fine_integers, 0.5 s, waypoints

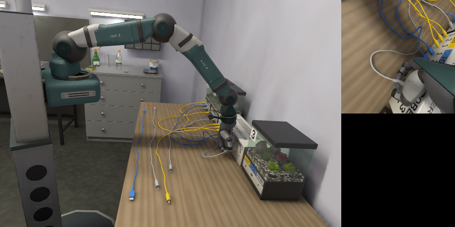R 575 -365 27, -14 -62 -77, 44 66 -61, 0, tips 16 35 107, 22 55 106, 6 45 61. Base. Camera -91 -897 491, 53 77 -35, 84 -54 8
57550,-36466,2674,7471,28433,-10488,47,1623,3485,10673,2180,5527,10649,620,4539,6120,0,0,0

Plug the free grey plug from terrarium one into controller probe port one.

56490,-36238,2899,8601,28066,-10431,0,1768,4352,10296,2089,4446,9844,620,4543,6206,-2,-1,1
